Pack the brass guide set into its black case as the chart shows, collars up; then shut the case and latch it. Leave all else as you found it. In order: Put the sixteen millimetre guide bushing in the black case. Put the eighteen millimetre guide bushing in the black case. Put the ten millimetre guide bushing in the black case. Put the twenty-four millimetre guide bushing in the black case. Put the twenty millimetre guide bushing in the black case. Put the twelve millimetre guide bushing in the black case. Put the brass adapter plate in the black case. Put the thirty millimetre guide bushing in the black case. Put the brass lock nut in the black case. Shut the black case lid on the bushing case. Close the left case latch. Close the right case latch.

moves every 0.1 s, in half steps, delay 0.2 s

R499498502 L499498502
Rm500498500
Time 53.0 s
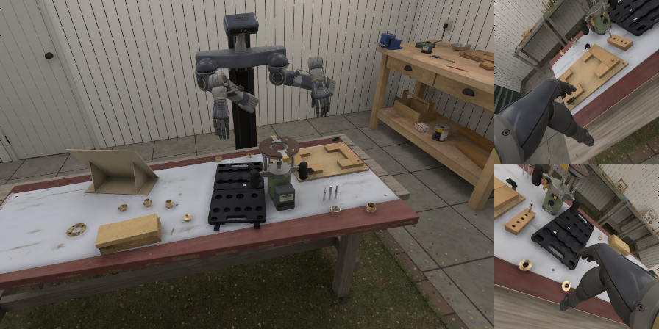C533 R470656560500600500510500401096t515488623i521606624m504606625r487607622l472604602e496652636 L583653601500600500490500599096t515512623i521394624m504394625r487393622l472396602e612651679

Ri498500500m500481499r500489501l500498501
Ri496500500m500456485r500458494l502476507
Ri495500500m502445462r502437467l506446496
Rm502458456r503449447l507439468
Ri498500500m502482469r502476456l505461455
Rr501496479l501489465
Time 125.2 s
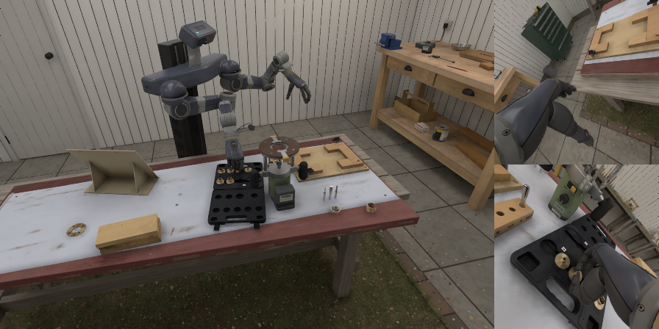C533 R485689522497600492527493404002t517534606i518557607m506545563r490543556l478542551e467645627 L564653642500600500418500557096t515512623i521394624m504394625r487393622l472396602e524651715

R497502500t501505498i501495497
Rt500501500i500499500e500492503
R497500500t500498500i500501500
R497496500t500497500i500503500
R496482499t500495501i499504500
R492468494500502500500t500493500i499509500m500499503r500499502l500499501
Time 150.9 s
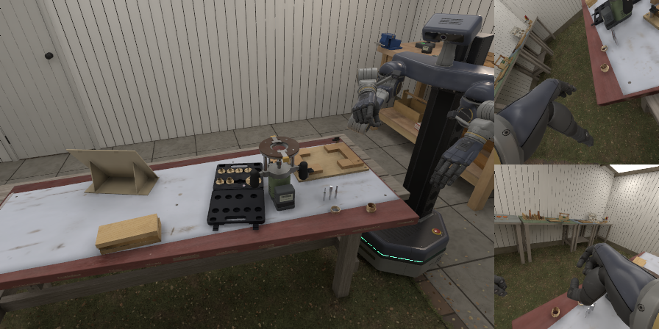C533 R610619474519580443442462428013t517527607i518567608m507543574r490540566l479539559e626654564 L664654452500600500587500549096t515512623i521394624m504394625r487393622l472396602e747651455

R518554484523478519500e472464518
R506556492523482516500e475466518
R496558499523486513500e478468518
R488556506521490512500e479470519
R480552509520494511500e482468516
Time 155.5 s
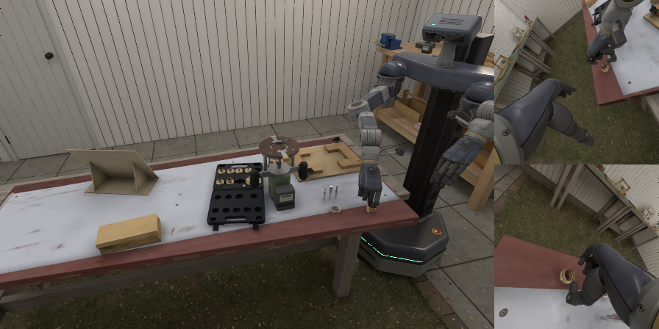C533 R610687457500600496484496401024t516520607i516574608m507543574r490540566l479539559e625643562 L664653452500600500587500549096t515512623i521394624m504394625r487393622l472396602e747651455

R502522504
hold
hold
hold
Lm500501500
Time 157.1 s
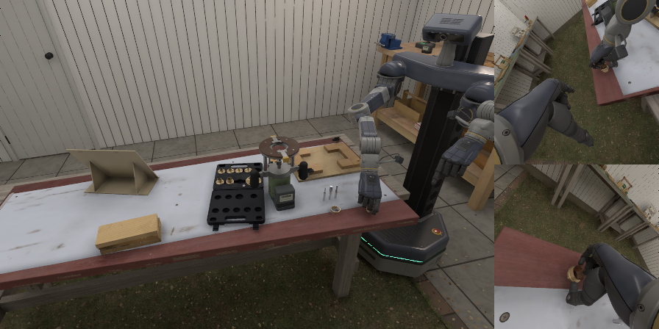C533 R610693457499600496484496401024t516520607i516574608m507543574r490540566l479539559e625645562 L664653452500600500587500549072t515512623i515394624m506457575r490460567l478461561e747651455

Rt500503500i500495500
Ri500495500
Rt500503500i500495500
Rt500500499i500498499
Rt500504498i501496497m500500498r500501498l500501498
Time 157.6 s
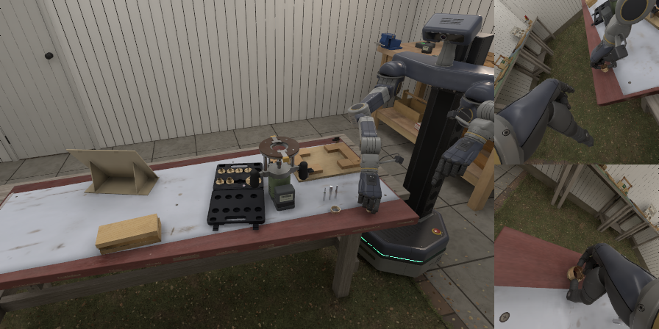C533 R610693457499600496484496401016t517524607i517566608m507543574r490540566l479539559e625645562 L664653452500600500587500549072t515512623i515394624m506457575r490460566l479461560e747651455

Rt501508497i502492496m500500497r500500497l501500497
Rm500500497r500500497l501501497
Rt501509497i502490496m500500497r500500497l501501497
Rm500500497r500500497
Rm500500497r500500497l500500498
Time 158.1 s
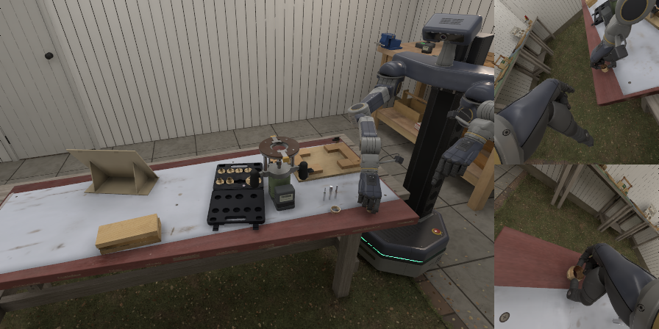C533 R610693457499600496484496401014t517526606i518566607m507543571r490540563l479540556e625645562 L664654452500600500587500549072t515512623i515394624m506457575r490460566l479461560e747651455

Rm500500497r500500497l500500498
hold
R502488504m500500497r500501497l500501498 Lt500492501i500508501
R502470504 Lt500488501i500511501
R500438503m500500497l500501498 Lt500488501i500512501
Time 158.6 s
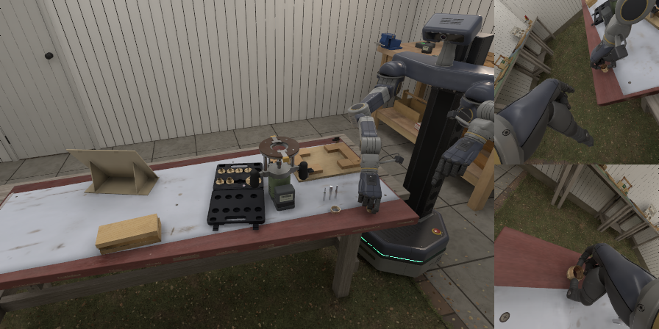C533 R610693457500600496484496401014t517526607i518566608m507543567r490540559l479540553e625645562 L664654452500600500587500549071t515512623i515395624m506457575r490460566l479461560e747651455

R502404504m500501498r499501499 Lt500489498i499513492
R499390523500504500500e481450510 Lt500489491i500514486
R494398552500510500500e456454541 Lt501487483i501512483
R486428584500522500500m500501499r500501499 Lt500490485i500503492
R482464607500536500500 Lt499496492i500503496
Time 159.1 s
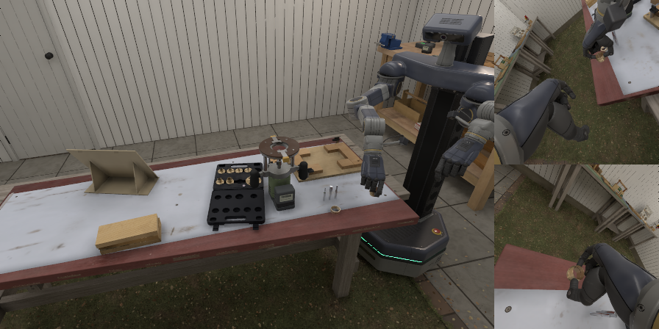C533 R610672460499600496482496402014t517526607i518566608m507544564r490541557l478541551e622636563 L664654452500600500587500549039t516491620i515419615m506457575r490460566l479461560e747651455

R480488620501542498500 L486504504500502500500t499498500m500500499
R479498630501544498500e449502600 L455512505500506500500t500490500i502511496m500500497r500499498l500500498
R477502636501544498500e458498602 L421522505499510502500t500497499i500502500m500500499r500499500l500500499
R477502639501544498500 L398528505499514502500t501501497i500498500m500500501l500500501
R478502637501544498500 L387532506499516502500r500500501l500500501
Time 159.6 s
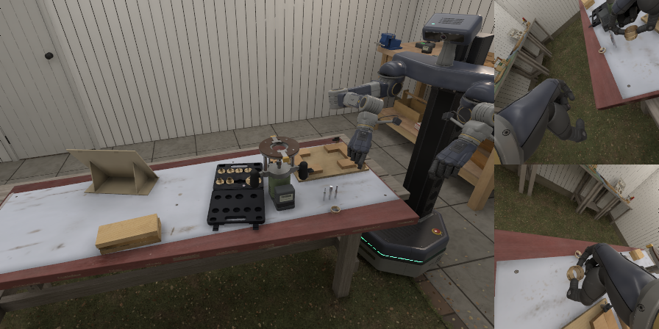C533 R605664490497600496450495414015t517526607i518566608m507545563r490542556l478541551e606633587 L657655452500600501589500546023t515480609i517428607m506457573r490460565l479461559e744651454

R478500637501544498500e486500597 L383534505497516503500e419500496
R478500637501544498500e491498596 L385534505497516503500e419500501
R478500634501542498500e498502594 L385534505497516503500e415498506
R481502624501540498500e505504586 L384534506499514504500e412498510
R484502605501534498500 L383534505499514504500e412498516
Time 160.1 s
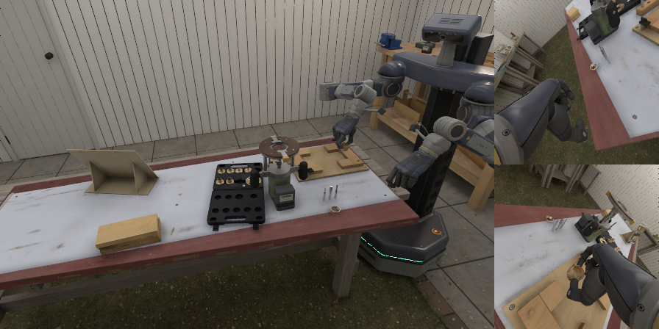C533 R598664527497600497419495441015t517526607i518566608m507545563r490542556l478541551e600634615 L627665453499600500595501532028t516483607i516423608m506457575r490460566l479461560e723651452

R489500574503522500500 L384534503497516503500e410494522
R495498535503510500500 L384534503497516503500e406490529
L388534504499516504500e408490536
L397532503499516504500
R503500500500500500500 L415532503499514504500
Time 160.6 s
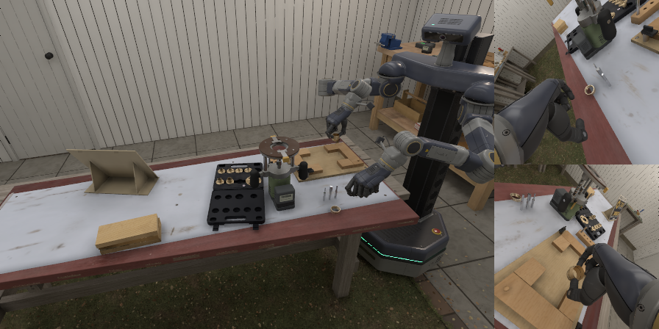C533 R595664546496600498409496460015t517526607i518566608m507545563r490542556l478541551e602634632 L595675454498600500598502518028t516483607i516423607m506457575r490460566l479461560e698649457

L442534502
L469528500
L487514500
hold
L503498500
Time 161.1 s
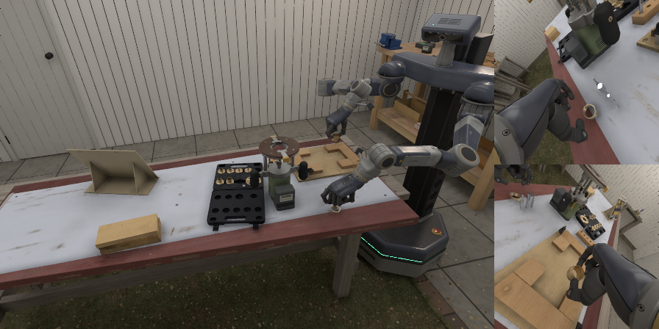C533 R595665546496600498409496460015t517526607i518566608m507545563r490542556l478541551e602634631 L577684455497600500599503510028t516483607i516423607m506457575r490460566l479461560e681648467

hold
hold
hold
R501500498 L503496503
hold
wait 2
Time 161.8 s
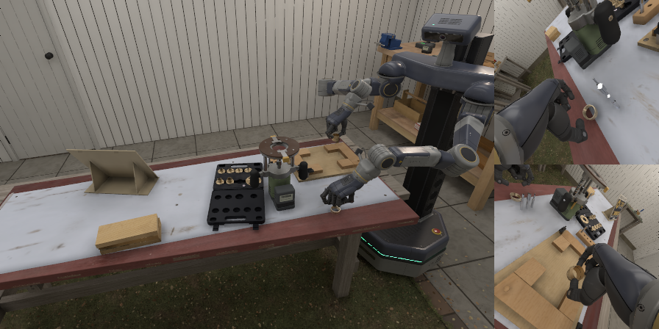C533 R595665546496600498409496460015t517526607i518566608m507545563r490542556l478541551e602634631 L577684455496600500599504510028t516483607i516423607m506457575r490460566l479461560e681648467

L502518504
L501536508
L502542510
L502536507
L502528504498500499500
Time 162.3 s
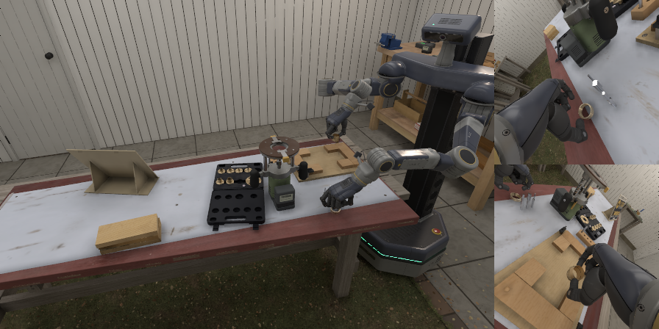C533 R595665546496600498409496460015t517526607i518566608m507545563r490542556l478541551e601634631 L577689455496600500599504510028t516483607i516423607m506457575r490460566l479461560e682650467

R502498501 L502520501
L502510501500500500500
hold
hold
hold
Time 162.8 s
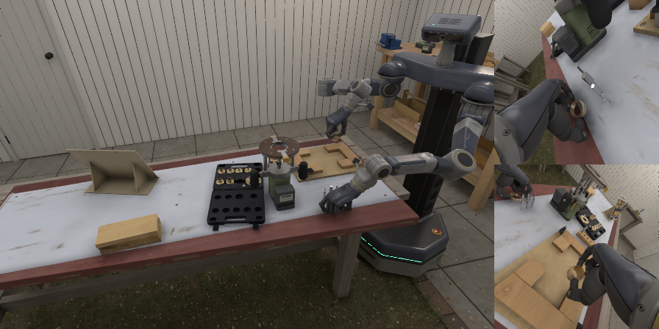C533 R595665546496600498409496460015t517526607i518566608m507545563r490542556l478541551e601634631 L577695456497600499599503510028t516483607i516423607m506457575r490460566l479461560e682654468

Lt500495500i500505500
hold
Li500505500
Lt501497500i501505500
Li501505500
Li501505500
Lt500502499i500501499
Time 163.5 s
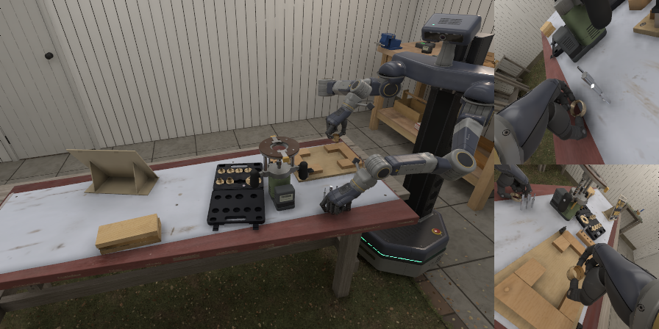C533 R595665546496600498409496460015t517526607i518566608m507545563r490542556l478541551e601634631 L577695456497600500599503510020t516478607i517429608m506457575r490460566l479461560e682654468

Lt499498498i500504498m500500498r500500498l500500498
Lt500493498i501506497m500500497r500500497l501500497
Lt500492498i501507497m500500497
Rt501509496i501490497r500501499 Lt501491498i502509497m500500497r500500497l501499497
Lm500500497r500500497
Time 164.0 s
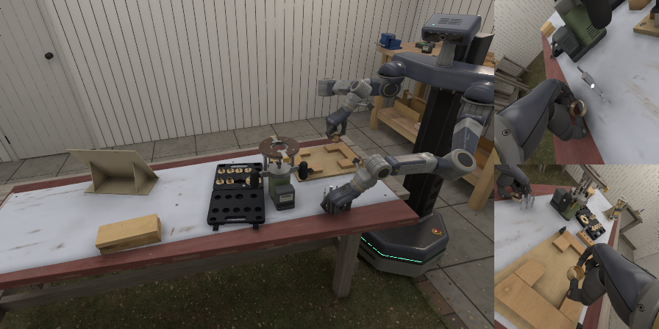C533 R595665546496600498409496460015t517526607i518566608m507545563r490542556l478541551e601634631 L577695456497600500599503510018t517477606i517432607m506457573r490460564l479461558e682654468

Lt501491497m500500497l500500498
Li501510497m500500497r500500497l500500498
Lm500500497l500500498
L502488501
L502468501m500500497r500499498l500499498
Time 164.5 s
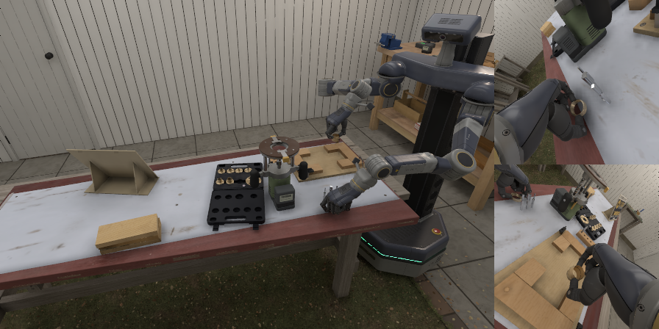C533 R595665546496600498409496460015t518526607i518566608m507545563r490543556l478541551e601634631 L577695456497600500599503510017t517476607i518432607m506456568r490460560l479460554e682654468

L512442504e506472487
L531416507e519466474
L558414511500496500500m500499498r500499499l500499499e542478464
L589434521500490500500e570500459
L613456525500488500500e588514458
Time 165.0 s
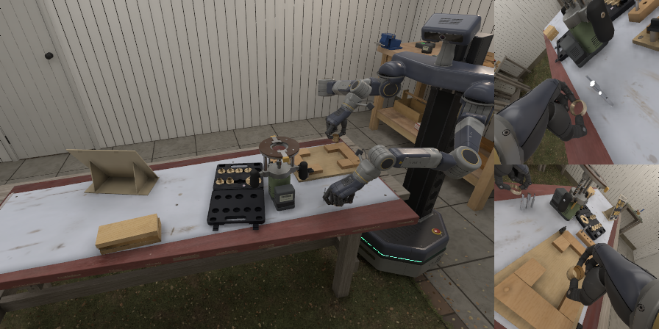C533 R595665546496600498409496460015t518526607i518566608m507545563r490543556l478541551e602634631 L580683457497600499599503510017t517476607i517432608m506456564r490459558l478459552e684649465

L627470528501488498500t500492497r499499499e595524466
L631476529501486498500e594520473
L631476529501486498500e592520482
L630476531501488498500e590514488
L628476530501488498500
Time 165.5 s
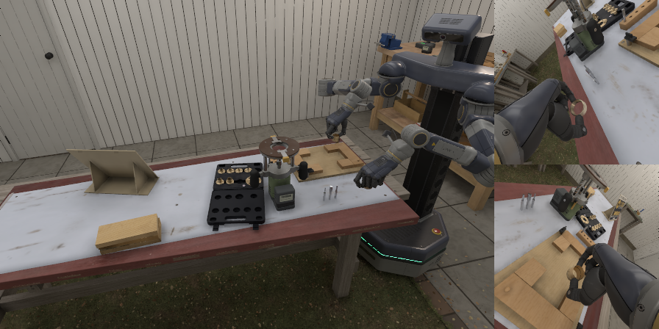C533 R595665546496600498409496460015t518526607i518566608m507545563r490543556l478541551e601634631 L613670464496600498597504522017t517476607i517432608m506455563r490458556l478458551e713653454

L617478528503490497500
L598482523503492497500
L567488516501494498500
L532494508
hold
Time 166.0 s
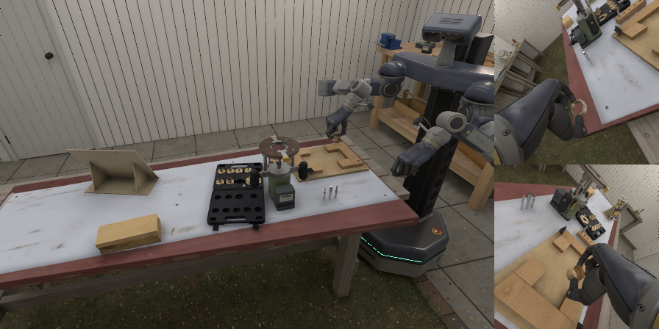C533 R595665546496600498409496460015t518526607i518566608m507545563r490543556l478541551e602634631 L641665470496600498595504531017t517476607i517432608m506455563r490458556l478458551e730656454

hold
hold
hold
hold
B498497502
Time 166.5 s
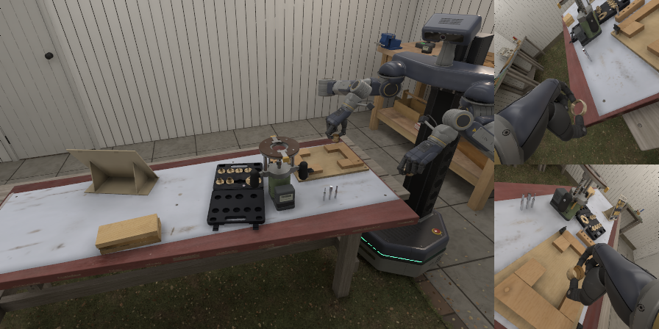C533 R595665546496600498409496460015t518526607i518566608m507545563r490543556l478541551e601634631 L645664471497600499595503532017t517476607i517432608m506455563r490458556l478458551e732657454

B496490504
B492482508
B489474511
B486467515
B483460517
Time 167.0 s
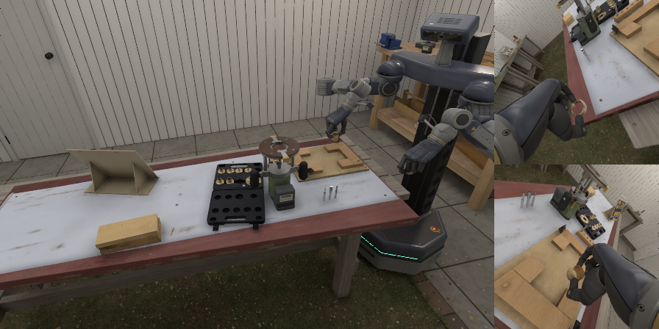C533 R595665549496600499409496458015t518526607i518566608m507545563r490543556l478541551e600634634 L646665475497600499594503534017t517476607i517432608m506455563r490458556l478458551e733657459

B480455520
B478450522
B477445525
B476441526
B474438528
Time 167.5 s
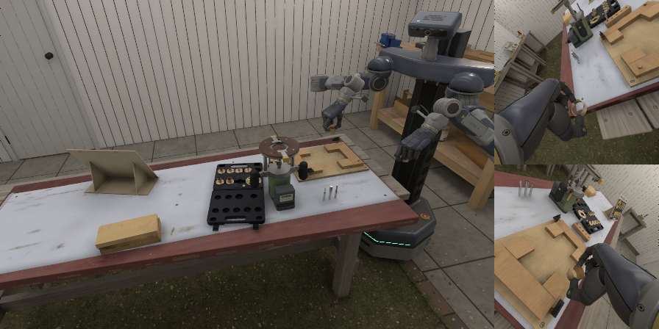C533 R595665566496600498413496451015t518526607i518566608m507545563r490543556l478541551e594634650 L651664496497600499591504541017t517476607i517432608m506455563r490458556l478458551e739657484

B473436528
B473435529
Rt500508496i501489495 B473435529
B473436529
B474438527
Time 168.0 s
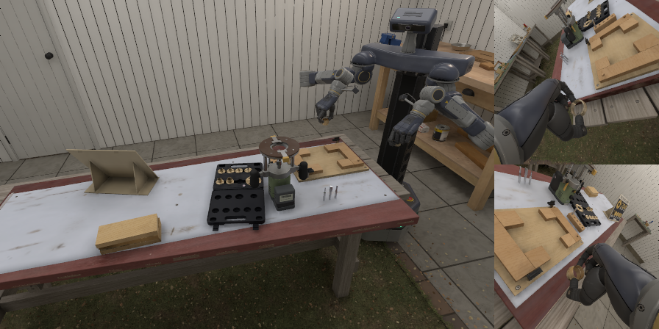C533 R592665590497600498418496442015t518526607i518566608m507545563r490543556l478541551e582634673 L655664526497600498586504550017t517476607i517432608m506455563r490458556l478458551e744657523

B475441526
B476444525
B478448523
B481454521
Lt499492497r500499499 B483460518
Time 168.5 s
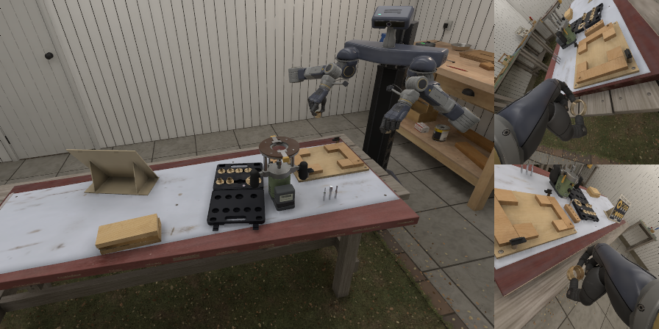C533 R587665613497600497425496434015t518526607i517566608m507545563r490543556l478541551e569634694 L656664556497600498581504559017t517476607i517432608m506455563r490458556l478458551e745657562

B485467515
B488473512
B492481509
B495488505
hold
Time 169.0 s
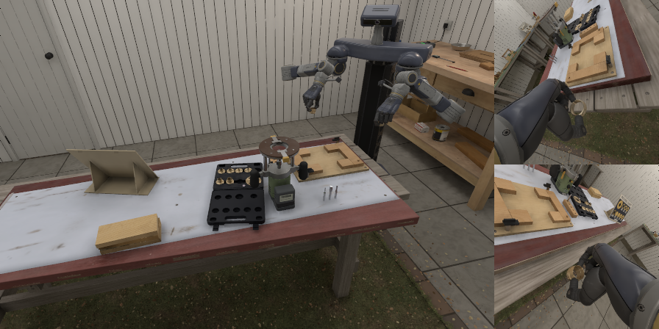C533 R582665625497600497429496430015t518526607i517566608m507545563r490543556l478541551e559634707 L655664573497600498577504563017t516476607i517432608m506455563r490457556l478458551e743657586

B501497501
B503494504
B505489507
B508484508
B510479510
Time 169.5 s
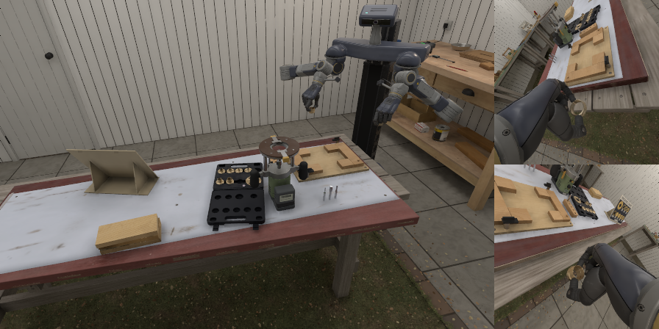C533 R581665626497600497430496429015t518526607i517566608m507545563r490543556l478541551e556634708 L655665574497600498576503564017t516476607i517432608m506455563r490457556l478458551e742657590

B511475513
B513472516
B516468517
B518464519
B519460521
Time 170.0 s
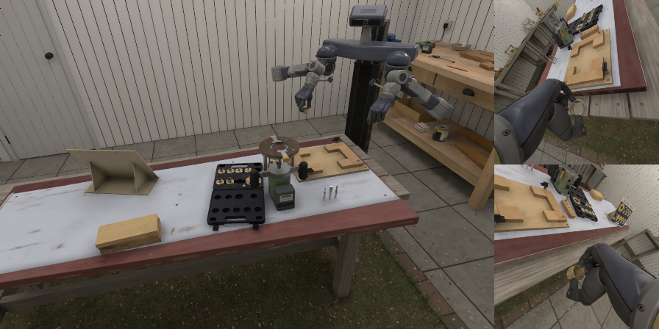C533 R570665624497600497434496425015t518526607i517566608m507545563r490543556l478541551e540634705 L646664577497600498573504568017t516476607i517432608m506455563r490457556l478458551e732657598

B521457524
Rt499508496i502489495 B523454525
B525451527
B526448528
B527445530
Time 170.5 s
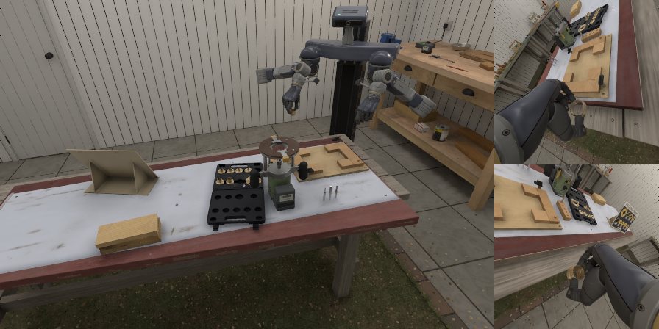C533 R553665621497600497440496420015t517526607i517566608m507545563r490543556l478541551e520634699 L633664579498600497567504574017t516476607i517432608m506455563r490457556l478458551e719657606

B528442531
B530440532
B531439533
B532438534
B532436535
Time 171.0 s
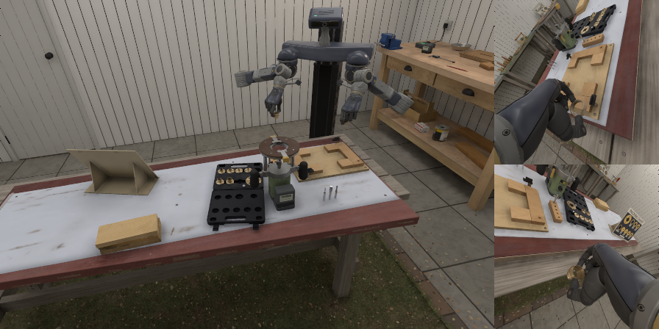C533 R529665613498600497449496414015t517526607i517566608m507545563r490543556l478541551e488634688 L614664581498600497558504581017t516476607i517432608m506455563r490457556l478458551e696657618

B533434536
B533434536
B534434536
B534433536
B534433537
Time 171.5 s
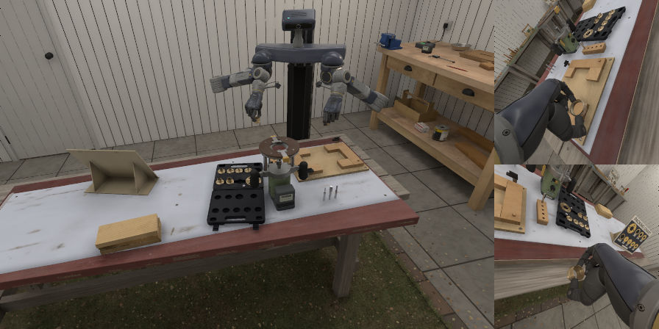C533 R504665601499600496462496408015t517526607i517566608m507545563r490543556l478541551e453634669 L591664581499600497546503588017t516476607i517432608m506455563r490457556l478458551e669657628

B533434536
B533435536
B533435535
B532436535
B531438534
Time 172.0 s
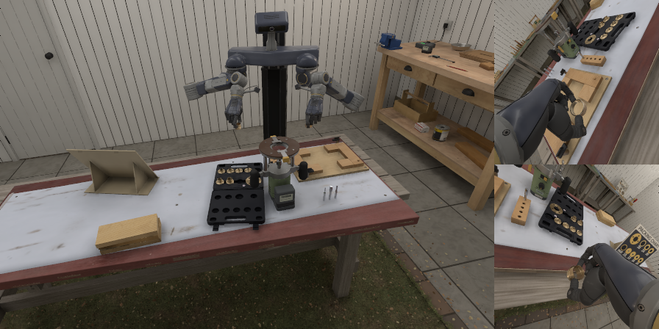C533 R480665585499600496475496403015t517526607i517566608m507545563r490543556l478541551e420634645 L569664577499600497534504594017t516476607i517432608m506455563r490457556l478458551e640657634

B530440533
B529442531
B528444530
B527447529
B525449528
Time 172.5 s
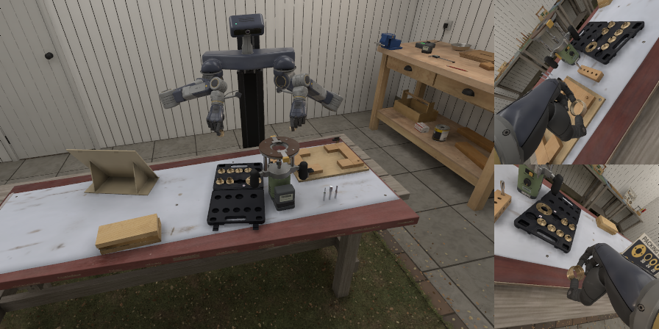C533 R460665567500600496487496401015t517526607i517566608m507545563r490543556l478541551e392634620 L550664571499600497522503598017t516476607i517432608m506455563r490457556l478458551e612657637

B523452526
B522456524
B520460522
B518463520
B516466518
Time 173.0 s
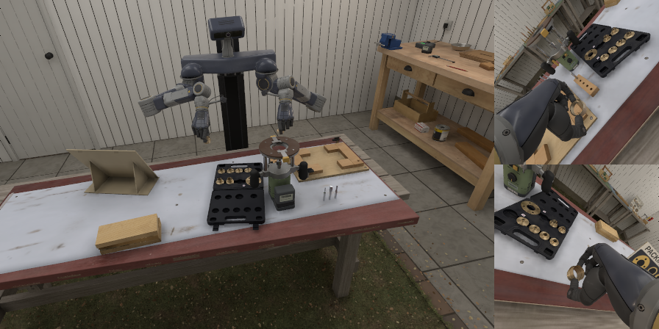C533 R445665552500600496497496400015t517526607i517566608m507545563r490543556l478541551e373634596 L535664564500600497512503599017t516476607i517432608m506455563r490457556l478458551e589657636

B514470516
L500498503 B512474514
B511478511
B509483509
B506487507
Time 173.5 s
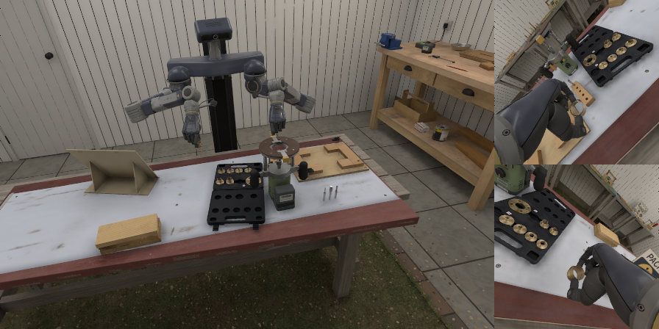C533 R437665541500600496503496400015t517526607i517566608m507545563r490543556l478541551e362634581 L526664559500600497506503600017t516476607i517432608m506455563r490457556l478458551e575657634

B503492505
B502496502
hold
hold
hold
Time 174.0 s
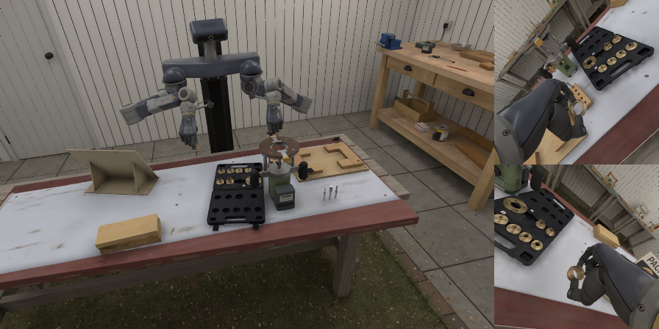C533 R435665538500600496505496400015t517526607i517566608m507545563r490543556l478541551e358634575 L523664558500600496504504600017t516476607i517432608m506455563r490457556l478458551e570657633

hold
L490498484500500503500
L479498462499498507500
L465500433501498511500
L452500410500498516500
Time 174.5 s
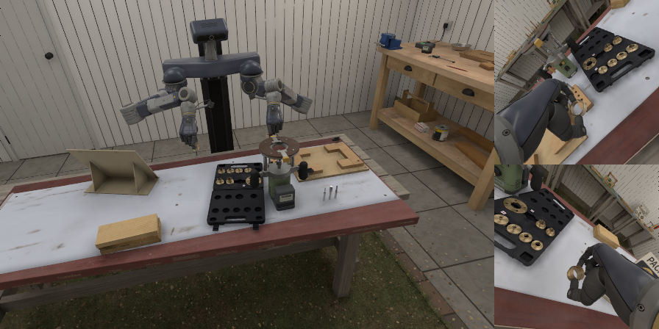C533 R435665538500600496505496400015t517526607i517566608m507545563r490543556l478541551e358634575 L522664555498600497504503600017t516476607i517432608m506455563r490457556l478458551e570657632

L443500392499498520500e463488418
L443508389499496520500
L451536408499496514500
L463564434497498510500
L481570466498498506500
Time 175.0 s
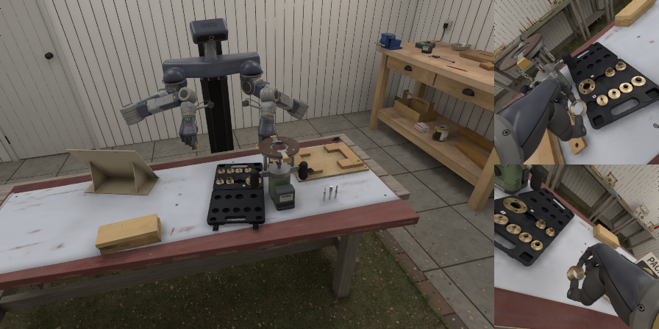C533 R435665538500600496505496400015t517526607i517566608m507545563r490543556l478541551e358634575 L508666529483598498501502600017t516476607i517432608m506455563r490457556l478458551e561654612

L492562491
L497538503e498520512
hold
hold
hold
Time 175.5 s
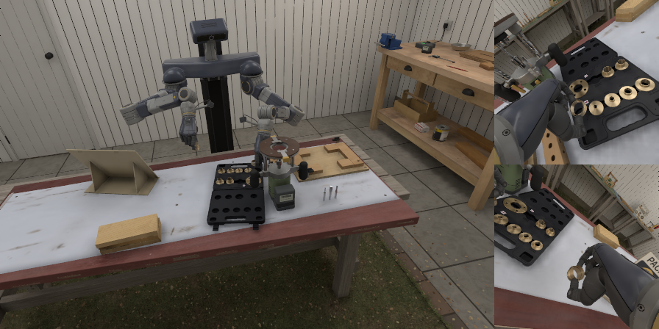C533 R435665538500600496505496400015t517526607i517566608m507545563r490543556l478541551e358634575 L504681522479598497500503600017t516476607i517432608m506455563r490457556l478458551e555663610

L505516504499500507500
L508534506499502514500
L506532505500500513500
L503520503
L502512501500500500500
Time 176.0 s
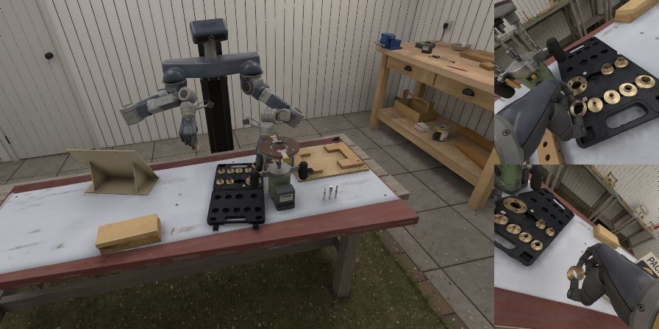C533 R435665538500600496505496400015t517526607i517566608m507545563r490543556l478541551e358634575 L505686523473596497500503600017t516476607i517432608m506455563r490457556l478458551e556667613

L504506501
L506502502500500497500
L506500502499500494500
L500502503500500484500
L493506502500500474500
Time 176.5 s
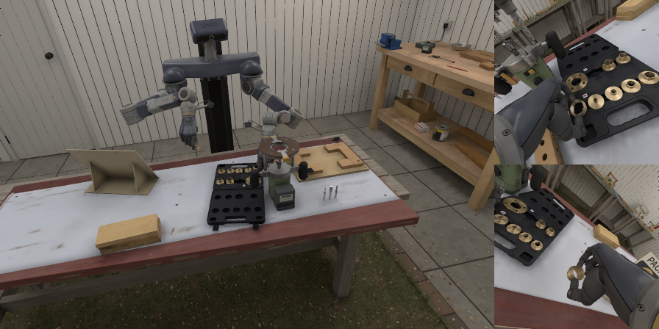C533 R435665538500600496505496400015t517526607i517566608m507545563r490543556l478541551e358634575 L506688523473596497500503600017t516476607i517432608m506455563r490457556l478458551e555669615

L492506501499500473500
Rt499508497 L492508501499500479500e500482484
L496506502500500487500
L496506502
Lt502492497
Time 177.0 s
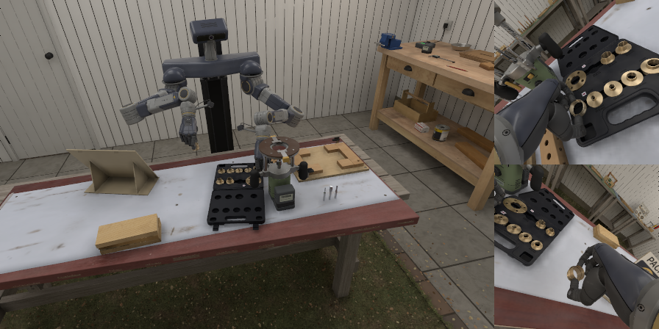C533 R435665538500600496505496400015t516526607i517566608m507545563r490543556l478541551e358634575 L506689523493600496500504600017t516476606i517432608m506455563r490457556l478458551e555665611

hold
L497502503
L496486502
L496468502500500503500
L497454497499500517500
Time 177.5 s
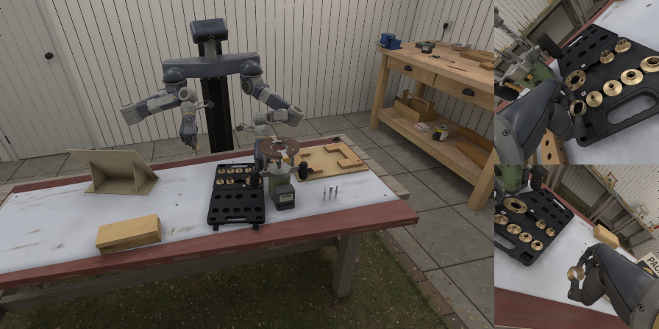C533 R435665538500600496505496400014t516526607i517566608m507545563r490543556l478541551e358634575 L506689523494600497500503600017t517476607i517432608m506455563r490457556l478458551e555664611

L497456497500500528500
L498472499501500521500
hold
L499498502499500502500
hold
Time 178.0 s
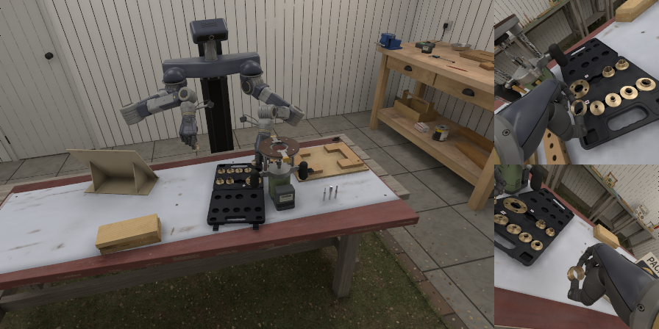C533 R435665538500600496505496400014t516526607i517566608m507545563r490543556l478541551e358634575 L505680522479598497500503600017t518476607i517432608m506455563r490457556l478458551e555663610

L500502503
L503520505501500506500
L506538508501500511500
L505536507e501524521
L503524503499500504500
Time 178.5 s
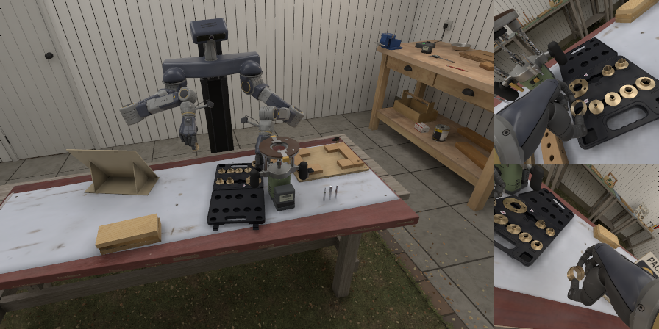C533 R435665538500600496505496400014t516526607i517566608m507545563r490543556l478541551e358634575 L505683523476597497500503600017t518476607i517432608m506455563r490457556l478458551e555665612

L502510501499500502500
L504504501
L506502502500500497500
L506502502499500494500
L499504502500500484500
